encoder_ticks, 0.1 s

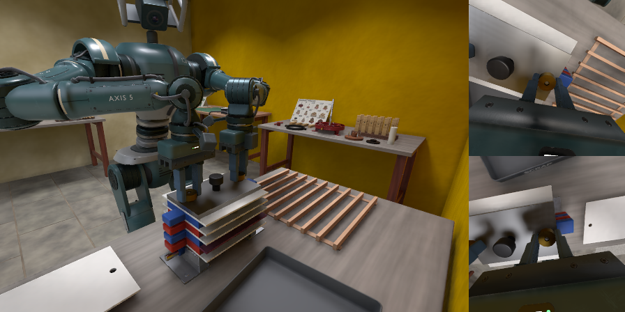R joints 74 47 -75 99 80 -95 52, 474 -231 174, -1 -1 -100, -4 -100 1, 31. L joints 78 -3 -80 65 75 -94 -108, 489 -77 173, 0 -1 -100, -9 100 -1, 31. Torso joints 468. Base. Camera 828 -519 406, -59 74 -31, 78 63 2
2887,2586,1190,3170,2956,968,2635,31,2940,2011,1135,2788,2904,978,821,31,468,0,0,2048

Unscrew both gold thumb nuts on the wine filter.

2891,2588,1185,3169,2963,971,2315,23,2923,2006,1161,2783,2879,960,1129,23,468,0,0,2048
